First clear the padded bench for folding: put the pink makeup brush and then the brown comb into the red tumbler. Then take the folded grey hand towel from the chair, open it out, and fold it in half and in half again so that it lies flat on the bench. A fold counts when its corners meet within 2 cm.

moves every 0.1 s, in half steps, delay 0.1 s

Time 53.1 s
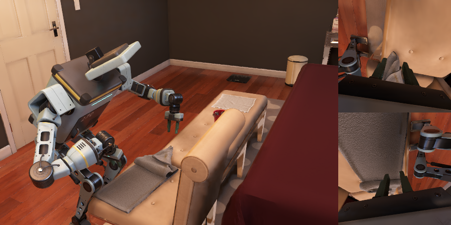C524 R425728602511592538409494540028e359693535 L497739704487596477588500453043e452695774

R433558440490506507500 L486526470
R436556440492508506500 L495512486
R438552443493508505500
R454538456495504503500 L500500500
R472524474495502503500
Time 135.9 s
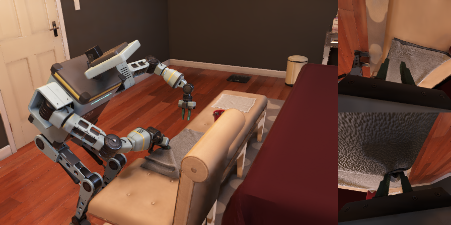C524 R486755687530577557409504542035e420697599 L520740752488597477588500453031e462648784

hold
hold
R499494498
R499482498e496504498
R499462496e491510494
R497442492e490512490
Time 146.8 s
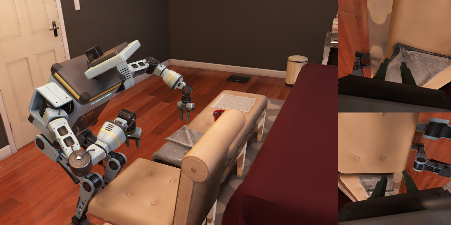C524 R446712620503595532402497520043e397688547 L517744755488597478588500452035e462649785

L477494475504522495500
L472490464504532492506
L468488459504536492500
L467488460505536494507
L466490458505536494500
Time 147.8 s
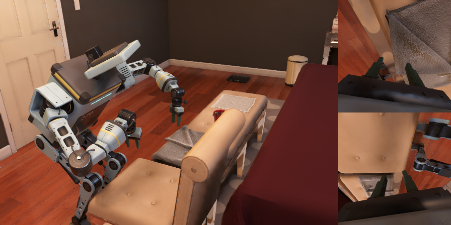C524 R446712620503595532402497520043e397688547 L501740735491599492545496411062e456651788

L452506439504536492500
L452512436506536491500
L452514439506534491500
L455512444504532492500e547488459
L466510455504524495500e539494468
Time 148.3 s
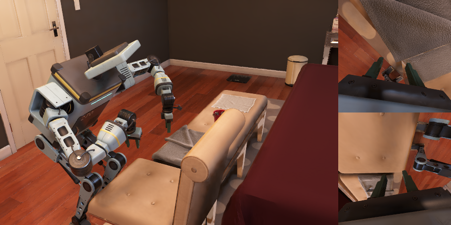C524 R446712620503595532402497520043e398688547 L488743719498600499514499401062e465647782

L478508472500514497500e525496477
L491502487499506498500e512496486
L498500497500502500500
hold
hold
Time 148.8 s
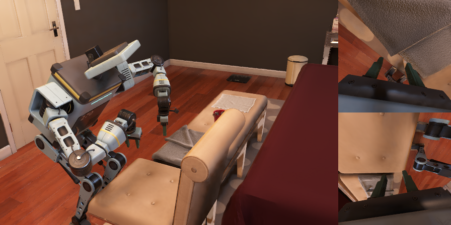C524 R446712620504595532402497520043e397688547 L485744714500600500504500400062e472645776

hold
L505512504
L510526507
L512540511
L514550510
L509550506
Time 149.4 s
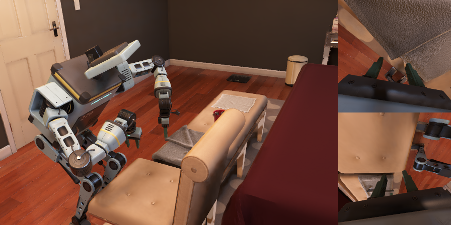C524 R446712620504595532402497520043e397688547 L486749715500600500504500400062e474646774

L503542500
L500530500
L500518500
L500508500
L500502500500500500497
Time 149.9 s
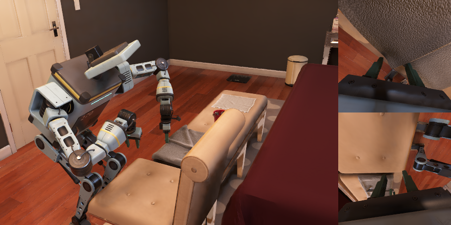C524 R446712620504595532402497520043e397688547 L487759716500600500504500400062e479648769

L500500500500500500496
L500500500500500500504
L500500500500500500504
L500500500500500500504
L500500500500500500504
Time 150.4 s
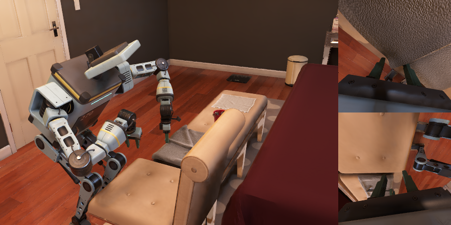C524 R446712620504595532402497520043e397688547 L487759716500600500504500400052e479648768

L500500500500500500504
L500500500500500500504
L500500500500500500504
L500500500500500500504
L500500500500500500504
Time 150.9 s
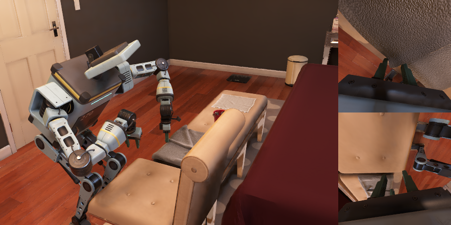C524 R446712620504595532402497520043e397688547 L487759716500600500504500400037e479648768

L500500500500500500504
L500500500500500500504
L500500500500500500504
L500500500500500500504
L500500500500500500504
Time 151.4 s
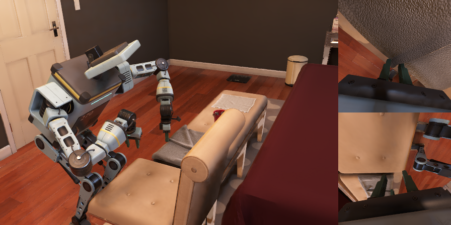C524 R446712620504595532402497520043e397688547 L487759716500600500504500400022e479648768

L500500500500500500504
L500500500500500500504
L500500500500500500504
L500500500500500500504
L500500500500500500504
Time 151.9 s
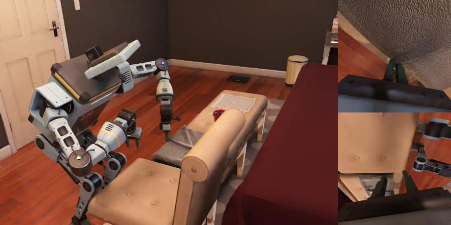C524 R446712620504595532402497520043e397688547 L487759716500600500504500400008e479648768

L500500500500500500504
hold
L500500500500500500504
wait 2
L506488501
L515476504
L531456510
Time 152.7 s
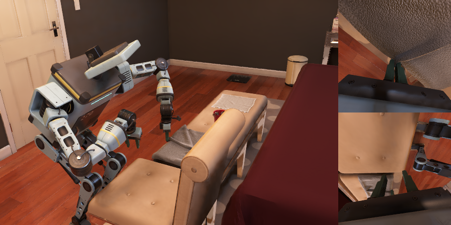C524 R446712620503595532402497520043e397688547 L488757716500600500504500400006e478648769

L548440515500498497500
L559436522503494490500
L566440524504490485500
L574444526505488482500
L584446526503488480500
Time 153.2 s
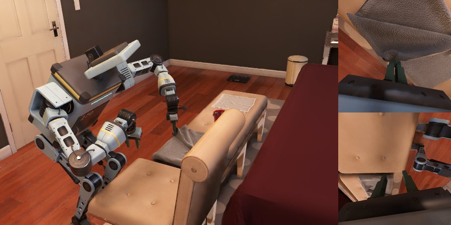C524 R446712620504595532402497520043e397688547 L503742721507600501509501400006e471644777

L593456525503488480500
L599468523503486480500e509492489
L602488519503486480500e526492474
L599508516503488480500e535488463
L594532512503490483500e546496448
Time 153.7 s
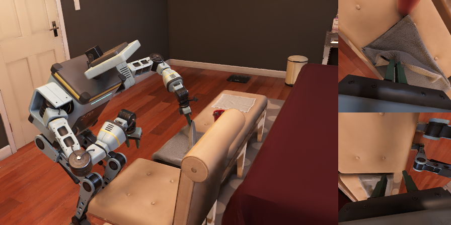C524 R446712620504595532402497520043e397688547 L529734727524597506521501402005e472642776

L584550512502490486500
L569562510502492489500
L555564508500494490500
L539558507500496493500
L526548506501496494500
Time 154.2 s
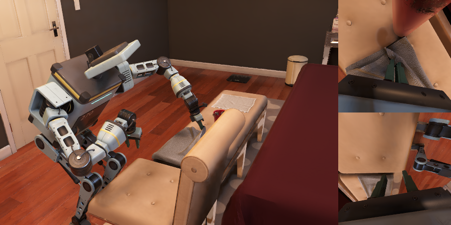C524 R446712620503595532402497520043e397687547 L548748730534593510528500404005e484644761

L515536504
L508522501
L503510500
hold
hold
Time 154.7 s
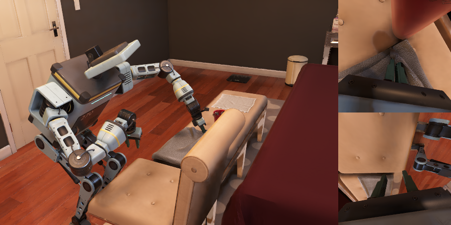C524 R446712620504595532402497520043e397687547 L551755730536593511529500404005e487648755

hold
L501500502500498500535
hold
L500500500
hold
hold
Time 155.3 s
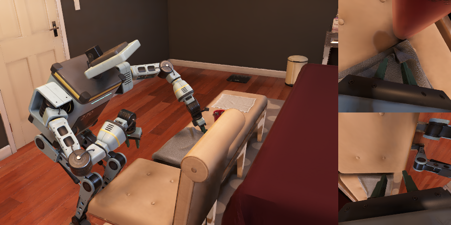C524 R446712620504595532402497520043e397687547 L551755731536593511530500405041e487649755

hold
L506492501
L515480504
L515458507
L503436505
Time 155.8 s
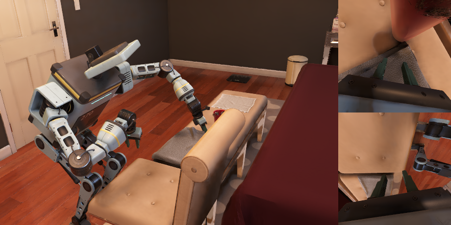C524 R446712620503595532402497520043e397687547 L553752731536593511530500405040e487648756

L480420502
L450416501
L445438502
L471472501500500500500
L493496500
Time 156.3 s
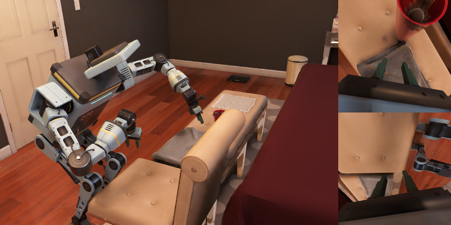C524 R446712620504595532402497520043e397687547 L545734732536593511530500405040e478640768

R502500499
L500500500
L502508499
L500522497
R500500500 L499544496500500500505
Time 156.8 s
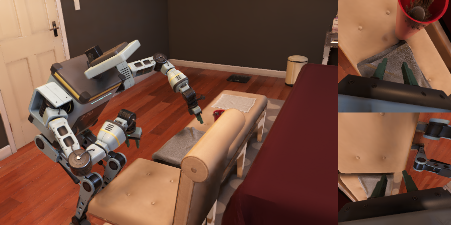C524 R446712620504595532402497520043e397687547 L545735731536593511530500405040e478640769

L497568492e524524471
L497578492e524530468
L498572494
L499556496
L500540500
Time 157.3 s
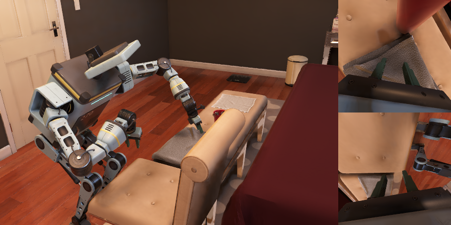C524 R446712620504595532402497520043e397687547 L544752730536593511530500405045e484646761

L500524500
L500510500
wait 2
L500500500
L500504500
L500508500
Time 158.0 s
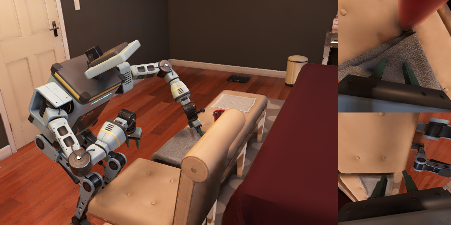C524 R446712620504595532402497520043e397687547 L544757730536593511530500404045e485648758

L500512500
L500512500
L500512500
L500512500
L500498500
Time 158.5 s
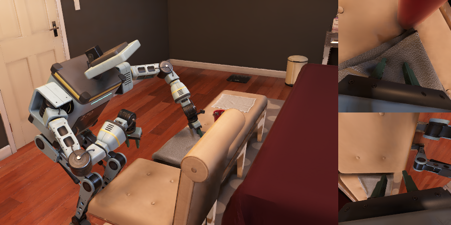C524 R446712620504595532402497520043e397687547 L544759730536593511530500404045e486650757

hold
hold
hold
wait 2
L502502503
L509502509
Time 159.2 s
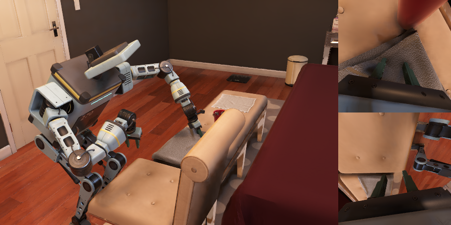C524 R446712620504595532402497520043e397687547 L544759730536593511530500404045e486650757

L513498515
L517492517
L512474514
L505454507
L500444500
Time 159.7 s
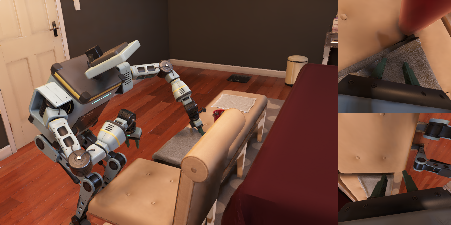C524 R446712620503595532402497520043e397687547 L547756733536593511530500404045e485648759

L499446498
L500460500
L500476500
L500488500
L500496500
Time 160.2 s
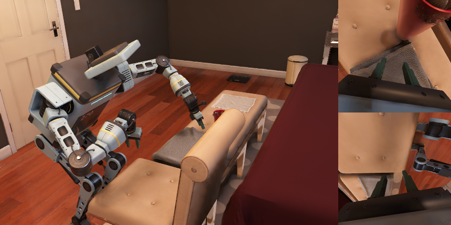C524 R446712620504595532402497520043e397687547 L547745733536593511530500405045e482643764

hold
hold
L485508506
L466514514500500500494
L447526525
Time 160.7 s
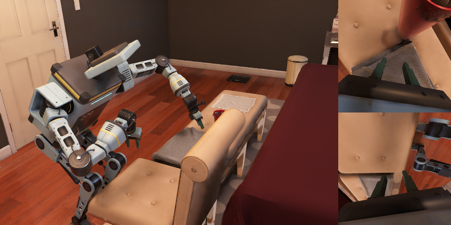C524 R446712620503595532402497520043e397687547 L545745734536593511530500405045e481643765

L435534529
L453540523
L479538512
L498532504
L500528503
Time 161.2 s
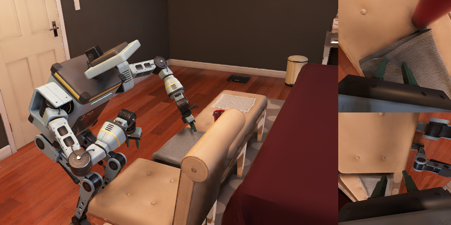C524 R446712620504595532402497520043e397687547 L534754739536593511530500404039e477646771

L499524506
L499522506500500500497
L503514508
L505502511
L505482507
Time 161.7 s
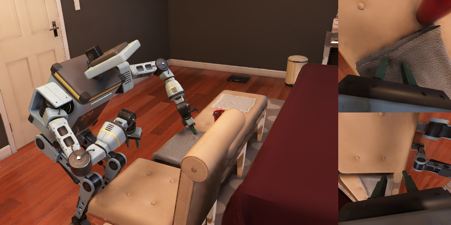C524 R446712620504595532402497520043e397687547 L534759740536593511530500404037e479648768

L506464501500500500511
L512442486
L520430476500500500515
L522426472
L522430472500500500504
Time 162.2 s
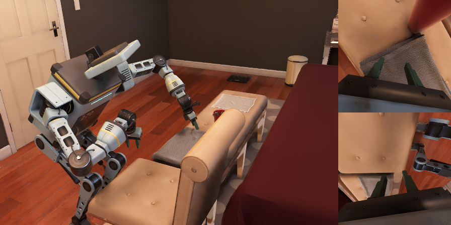C524 R446712620503595532402497520043e397687547 L538746738536593511530500405056e476644772

L517446478e497490502
L512466486
L505486494
hold
hold
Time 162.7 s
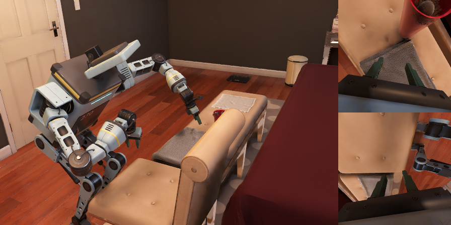C524 R446712620503595532402497520043e397687547 L541735734536593511530500405061e475641772

hold
L489494508500500500504
L475484520500500500515
L455472534
L441464544502500499510
L433460550
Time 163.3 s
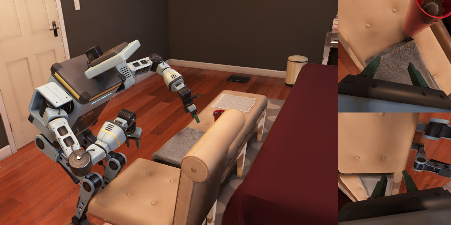C524 R446712620503595532402497520043e397687547 L536732738536593511530500405076e468643779

L431458551500500500511
L429458552e386580546
L430458554501500502510e391566533
L432460553e400552522
L437462547503500500503e412540513
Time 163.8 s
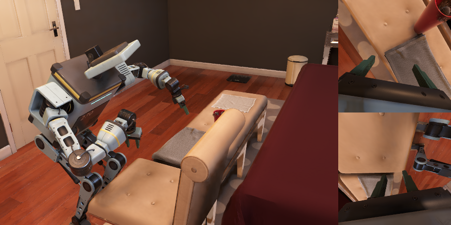C524 R446712620503595532402497520043e397687547 L517721751536593510530499404107e439662794

L454472535e437520508
L470482524
L486492512
hold
L500500500
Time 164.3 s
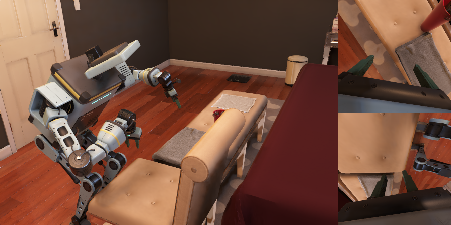C524 R446712620504595532402497520043e397687547 L506714759536593511529500404110e423668797

hold
L500502500500500500494
L504512499
L511526495500500500494
L519542489
L525558487500500500494
